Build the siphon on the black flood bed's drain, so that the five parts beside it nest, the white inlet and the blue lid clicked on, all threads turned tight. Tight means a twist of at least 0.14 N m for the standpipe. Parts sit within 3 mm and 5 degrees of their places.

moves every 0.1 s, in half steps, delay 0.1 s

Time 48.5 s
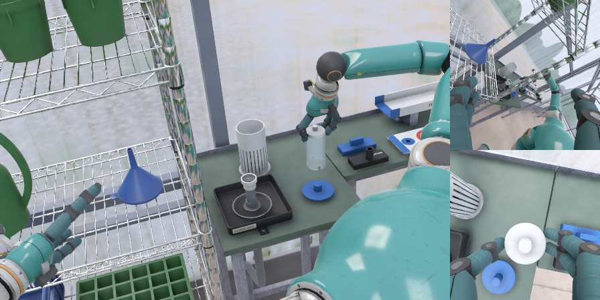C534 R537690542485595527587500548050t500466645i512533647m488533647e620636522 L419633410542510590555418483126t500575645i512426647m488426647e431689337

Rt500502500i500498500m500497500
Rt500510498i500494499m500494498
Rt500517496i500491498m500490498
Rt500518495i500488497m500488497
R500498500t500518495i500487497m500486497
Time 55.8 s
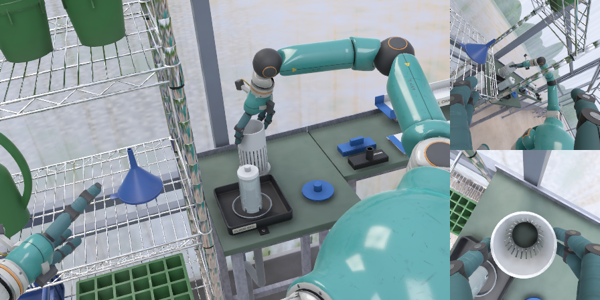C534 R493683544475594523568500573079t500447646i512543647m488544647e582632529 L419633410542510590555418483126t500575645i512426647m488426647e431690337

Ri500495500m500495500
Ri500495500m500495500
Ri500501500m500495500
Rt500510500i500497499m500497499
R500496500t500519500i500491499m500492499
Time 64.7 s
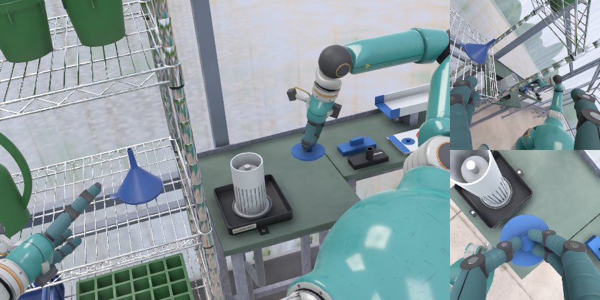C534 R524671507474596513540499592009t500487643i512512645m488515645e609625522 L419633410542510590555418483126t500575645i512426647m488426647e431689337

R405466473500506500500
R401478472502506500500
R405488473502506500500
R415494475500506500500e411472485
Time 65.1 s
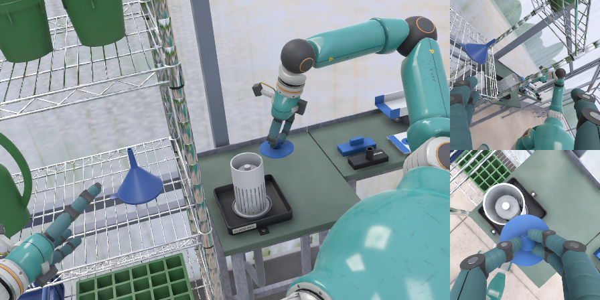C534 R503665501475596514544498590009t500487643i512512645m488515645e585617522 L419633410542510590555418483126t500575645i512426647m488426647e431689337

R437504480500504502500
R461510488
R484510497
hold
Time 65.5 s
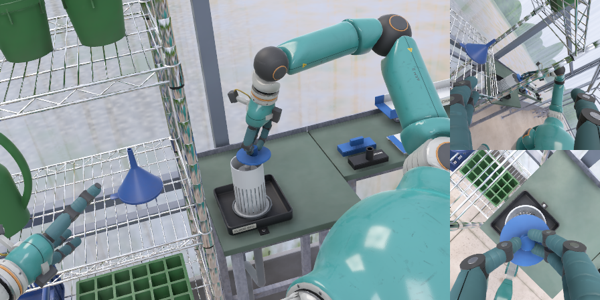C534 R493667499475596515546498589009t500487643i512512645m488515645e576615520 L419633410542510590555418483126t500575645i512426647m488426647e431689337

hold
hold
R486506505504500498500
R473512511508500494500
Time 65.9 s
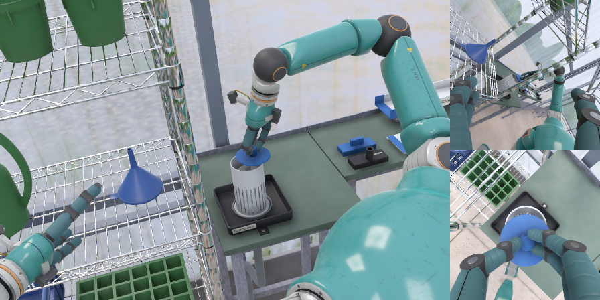C534 R492667499475596516546497589009t500487643i512512645m488515645e575615520 L420633410542510590555418483126t500575645i512426647m488426647e431690337

R475518511508500494500
R486518507
R494516504
R498514500t500535477m500469483
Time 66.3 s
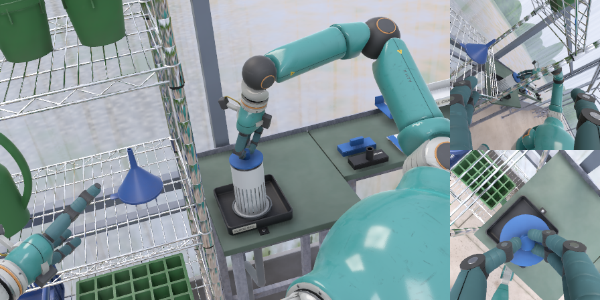C534 R489671501478596519546493589009t500487643i512512645m488515645e570615520 L419633410542510590555418483126t500575645i512426647m488426647e431690337

R500510500
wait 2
R500506500
R500512500
R500518500500500498500
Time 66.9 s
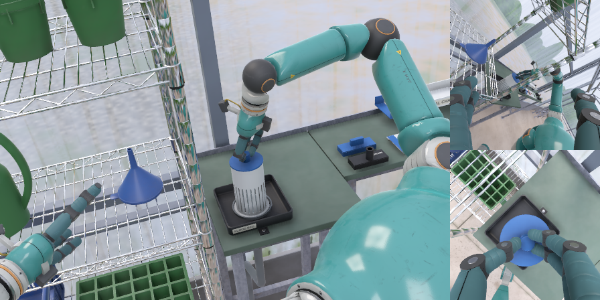C534 R489672501477595519546493589009t500487643i512512645m488515645e570616520 L419633410542510590555418483126t500575645i512426647m488426647e431689337

R500522500
R500526500
R500530500t500535476i500471484m500470485
hold
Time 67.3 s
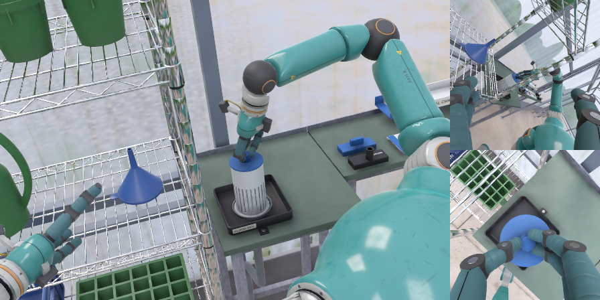C534 R489673501477595520546492589009t500488643i512512645m488515645e569616520 L420633410542510590555418483126t500575645i512426647m488426647e431690337

hold
R500518502
R502508502
R502502502
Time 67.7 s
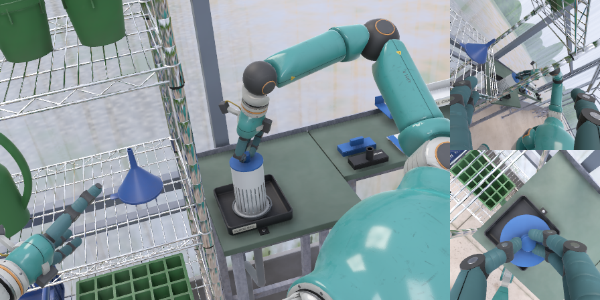C534 R489672501478595520546492589009t500488643i512513645m488516645e569616520 L419633410542510590555418483126t500575645i512426647m488426647e431690337

R500496500
R500496500
hold
hold
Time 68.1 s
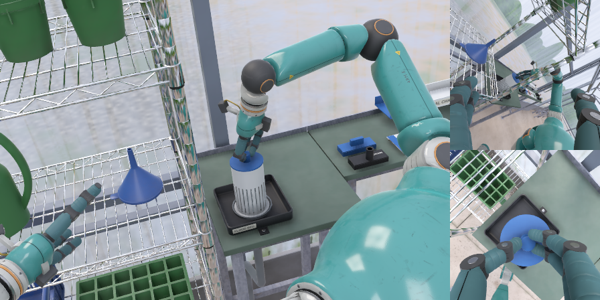C534 R489672501478596520546492589009t500488643i512512645m488516646e569616520 L419633410542510590555418483126t500575645i512426647m488426647e431689337

hold
R500498500
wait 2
Rt500519490i500484493m500484493
R500500500t500499500i500499500m500499500
Rt500499500i500501500m500501500
Rt500498500i500502500m500503500
Rt500498500i500504500m500504500
R500498498t500501500i500500499m500499500
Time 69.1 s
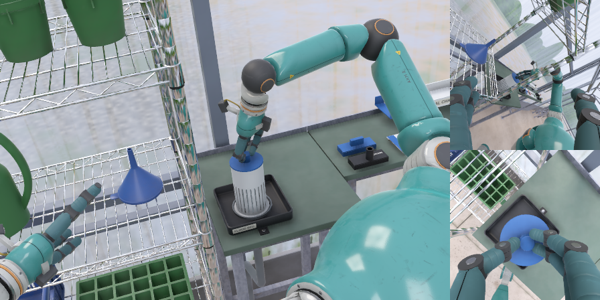C534 R489672501478596519546492589015t500485644i512515646m488518646e569616520 L419633410542510590555418483126t500575645i512426647m488426647e431689337

R504484496500500502500t500492500i500511500m500508500
R512468493500500504500t500482501i500519500m500516500e520484495
R535454484500500508500t500474502i500525501m500524501e544480495
R558448473497500510500t500479501m500518500e562486500
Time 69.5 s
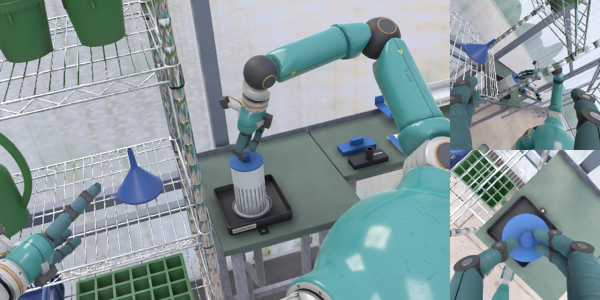C534 R491667500476595519546493589038t500473645i512528646m488529646e574613519 L419633410542510590555418483126t500575645i512426647m488426647e431689337

R570446468497500510500i500511500m500510500e564502508
R568448468497500510500t500495500e560504505
R554462475498500508500e544508504
R535472482498500506500e526510505
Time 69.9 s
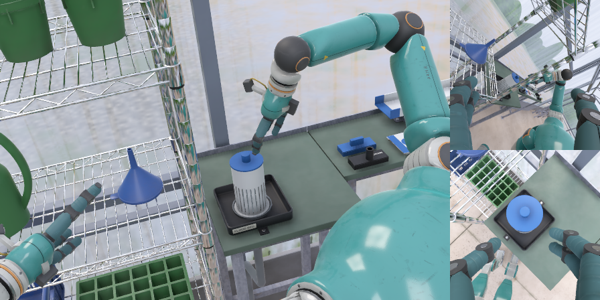C534 R504656493468593518546498589069t500457645i512542646m488542647e587614520 L419633410542510590555418483126t500575645i512426647m488426647e431690337

R517486491e510508505
hold
R500500500
hold
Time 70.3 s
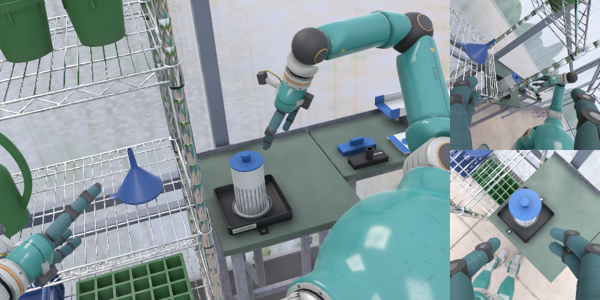C534 R508653491467593517546500589069t500456645i512543646m488542647e588615521 L419633410542510590555418483126t500575645i512426647m488426647e431690337

hold
hold
hold
hold
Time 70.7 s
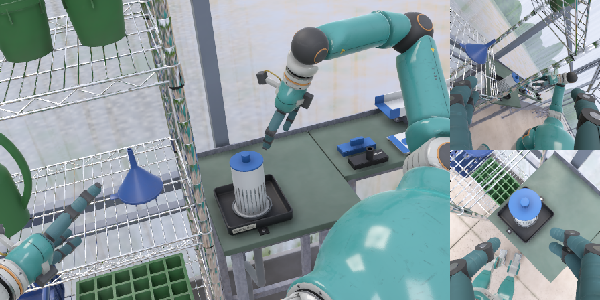C534 R508653491467593517546500589069t500456645i512543646m488542647e588615521 L419633410542510590555418483126t500575645i512426647m488426647e431690337

hold
hold
hold
hold
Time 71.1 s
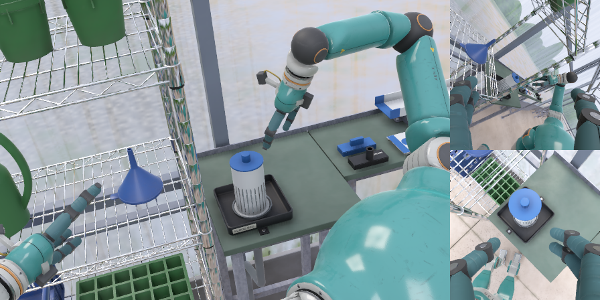C534 R508653491467593517546500589069t500456645i512543646m488542647e588615521 L419633410542510590555418483126t500575645i512426647m488426647e431690337

done
